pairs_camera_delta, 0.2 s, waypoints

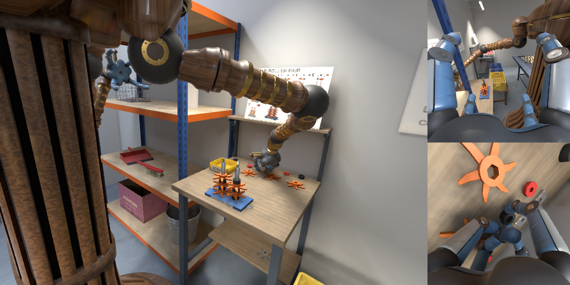R 301 175 1187, -9 73 68, 63 -49 61, 0, tips 0 22 146, 32 -2 179, -1 32 179, 28 1 109. L -405 -345 941, 73 17 -66, -50 -52 -69, 195, tips 0 110 179, 110 0 179, 0 -110 179, -110 0 179. Base. Camera 495, 4 -96 -28

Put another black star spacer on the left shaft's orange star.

R: position x=-4 y=-13 z=-9 rotation rx=+0.1 ry=-0.9 rz=+0.1 thumb thumb_x=+0 thumb_y=+3 thumb_z=-6 index index_x=-5 index_y=+5 index_z=-2 middle middle_x=+4 middle_y=-6 middle_z=-3 ring ring_x=-1 ring_y=-1 ring_z=+5 | L: position x=+0 y=+0 z=+0 | base forward=+0 left=+0 turn_left=+0.0
